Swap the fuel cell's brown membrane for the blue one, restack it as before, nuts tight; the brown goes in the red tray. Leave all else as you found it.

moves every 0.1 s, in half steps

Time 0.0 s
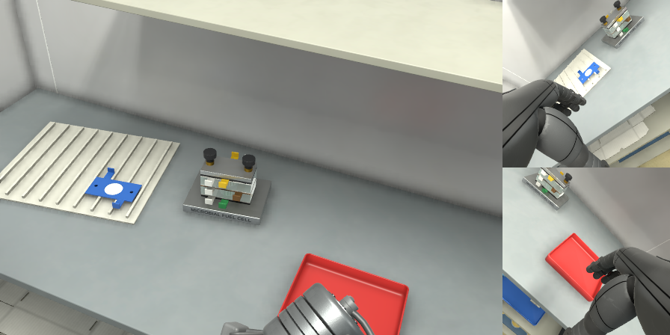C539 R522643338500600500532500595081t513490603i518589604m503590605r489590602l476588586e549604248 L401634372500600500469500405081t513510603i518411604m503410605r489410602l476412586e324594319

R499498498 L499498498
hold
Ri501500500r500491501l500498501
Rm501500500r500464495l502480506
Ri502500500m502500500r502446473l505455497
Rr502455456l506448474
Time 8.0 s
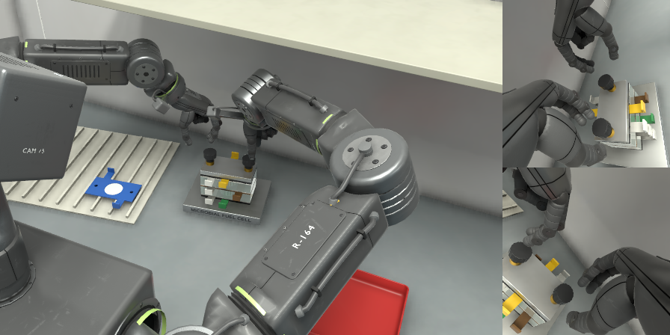C539 R507653458500600499518501598030t513519604i520561605m505562605r492534555l482533550e541598369 L480653464499600499406499467032t513483605i520438605m505437605r492466556l482468550e388602431

R493512511500576500500i500501500e442480540 L515512505501578497500
R494512510500576500500i500501500m500501500e440490544 L515512505502578499500
R492512509500576500500e436498546 L515512505502578499500
R493512511501576497500e432504546 L515514505502578499500
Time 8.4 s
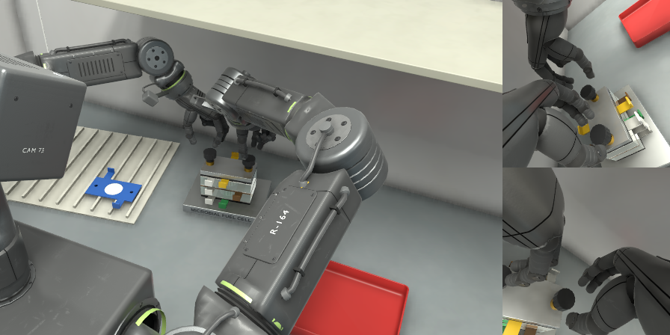C539 R506655460499600499558501581033t513517604i520562605m505563605r492534555l482533550e532595375 L483655466499600500401500511033t513483604i520438605m505437606r492466556l482468550e395613433

R493514508501572497500e432510546 L515514503501574497500
R495522507502556499500 L513522502499560498500
R495530503502538499500 L510532501502542499500
R498536501 L504536500
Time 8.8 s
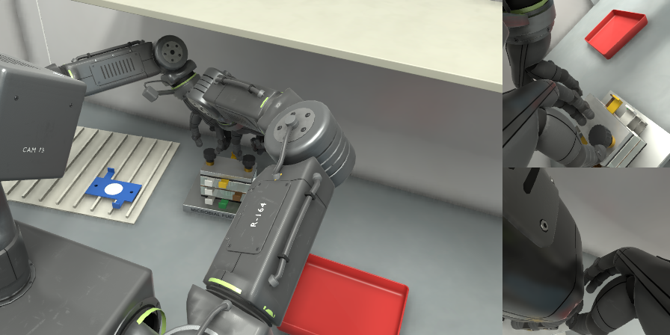C539 R506660462500600500581500559033t513517604i520562605m505563605r492534555l482533550e522597381 L485660467500600500410501543033t513483604i520438605m505437606r492466556l482468550e406619433

R497534499 L502534499
R499522498 L499522498
R499510498
hold
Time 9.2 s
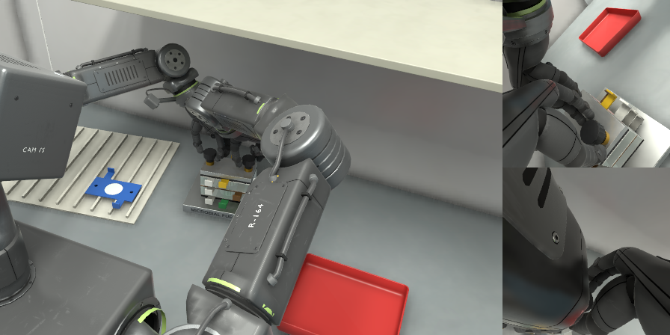C539 R505663462500600500582500558033t513517604i520562605m505563605r492534555l482533550e521600383 L485663467500600500411500545033t513483604i520438605m505437606r492466556l482468550e408621433

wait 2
Rt500503500i500497500m500497500 Lt500497500i500502500m500503500
Rt500505500i500495500m500495500 Lt500495500i500504500m500505500
Rm500495500 Lt500495500i500504500m500506500
R499498498500498500500t500504500i500495500m500495500 Lt500495500i500504500m500506500
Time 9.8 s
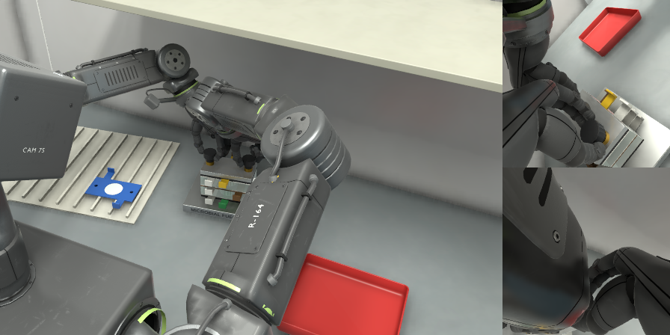C539 R505664462500600500581500558025t513521604i520558605m505559605r492534555l482533550e522600383 L485663467500600500410500545026t513480605i520441605m505442606r492466556l482468550e408621433

Rt500504500i500495500m500495500 Lt500501500i500504500m500506500
R499498498501492502500t500499500i500495500m501500500 L501500497500492500500t500501500i500504500m500501500
R499500498501460502500t500505499i500497499m500497499l500500499 L499500498500460500500t500496499i500501500m500502499r500500499
R499500498500424500500t501513496i499495498m500494497r500500498l501500498e555498468 L497500499500422500500t501487497i500502499m500504498r500500498l500499499e432472507
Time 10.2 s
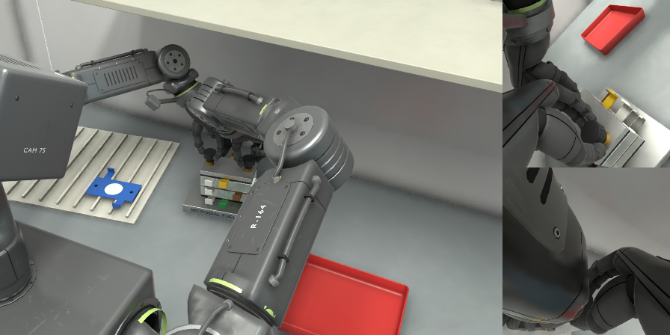C539 R506664462500600500577500564023t513521605i520556606m506558606r492534555l482533550e523600382 L485663467500600500408500539024t513480605i520444605m505444606r492466556l482468550e406621433

R500498496500396500500 L498498497500394500500t502480495i499506498m500508497r500500497l500500498
R500498496500382500500t500513497r500500497l501500498 L499498494501382497500t502481494i499508497m500509496
R500498496501378502500t500514496i499494498m500494498l501500498 L500498493501380497500t504482495i498509498m500510496r500500497l501500498e470408485
R501498497501376502500t500515496i499492498m500492498r500500498 L501498495501378497500l501499498
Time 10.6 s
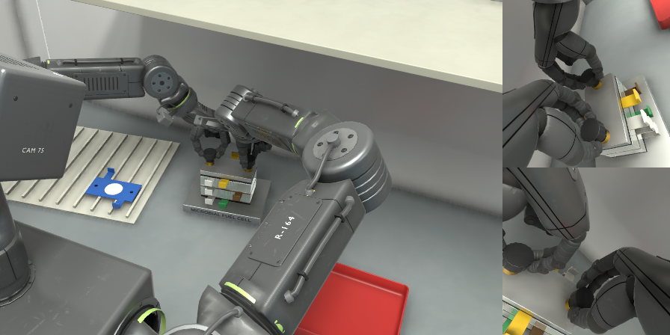C539 R505664462500600499524501597021t514523604i520556605m505557605r492534552l483533548e536602375 L485664467499600501403499475020t510477604i520444605m505445605r492466553l482467548e395610433

R502496499501376502500t500513496i499493498m500493497r500500498l500500498 L501498495499378498500r500500498
R502496499503376501500t500515495m500492497r500500498l500500498 L501498495501378497500t506482495r500500498l500500498
R502496499504376502500t500516495i499493498r500500498 L501498497502376499500
R502498499504376502500t500517495r500500498l500500498 L501498497502376499500t507482495r500500498l500500498e580480479
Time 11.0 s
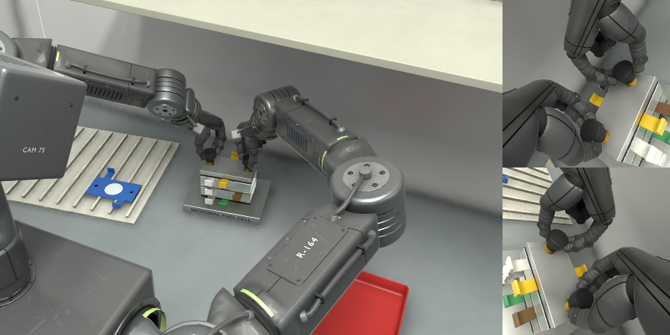C539 R505664462500600498455502589021t514522604i519555605m505556605r492533550l482533546e542614373 L485664467499600499442499418020t510477604i520444605m506445605r492466550l482467545e402596428

R502498499502376503500r500501498 L503496498503374501500e587512487
R500498500501382502500 L503498498503382501500e594516483
R499498498501414502500 L503498498503414501500t506482494m499509497r500499498l500499499
R499498498501452502500t497517495r500501499l500501499
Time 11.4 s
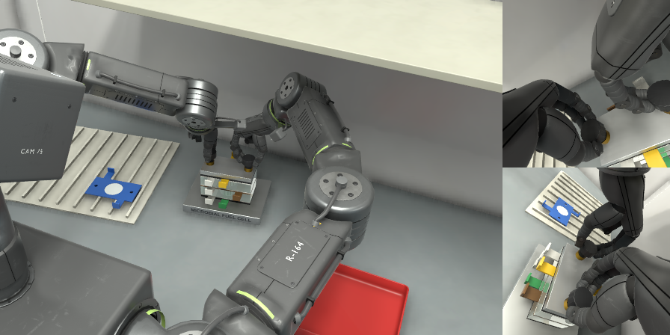C539 R506664462500600499410500543021t516522604i519556605m506556605r492534548l482533544e533623381 L485663467500600500504500400020t511478604i520444605m505445605r492466549l482466544e415596425

hold
hold
Rt496516495r499501499l500501499
Lt507481495m500508497r499499499l500499499
